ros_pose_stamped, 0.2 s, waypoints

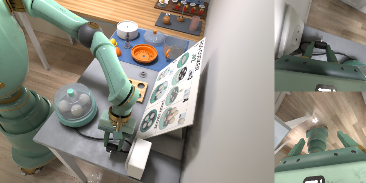R 385 -144 956, 0 0 -100, 0 -100 0, 110. L 652 221 930, 15 -34 -93, -83 -55 7, 39. Base. Camera 850 106 1517, -43 45 -78, 66 74 7
right_pose: {position: {x: 0.3849, y: -0.1436, z: 0.9561}, orientation: {x: -1.000, y: 0.000, z: 0.001, w: 0.000}}
right_gripper: {position: 0.1100}
left_pose: {position: {x: 0.6518, y: 0.2211, z: 0.9304}, orientation: {x: 0.867, y: -0.460, z: 0.150, w: 0.119}}
left_gripper: {position: 0.0389}
base: {forward: 0.0000, left: 0.0000, turn_left: 0.000}

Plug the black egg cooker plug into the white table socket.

right_pose: {position: {x: 0.3852, y: -0.1436, z: 0.9559}, orientation: {x: -1.000, y: 0.000, z: 0.000, w: 0.000}}
left_pose: {position: {x: 0.6510, y: 0.2207, z: 0.9371}, orientation: {x: 0.880, y: -0.405, z: 0.171, w: 0.179}}
left_gripper: {position: 0.0002}
base: {forward: 0.0002, left: 0.0000, turn_left: -0.001}
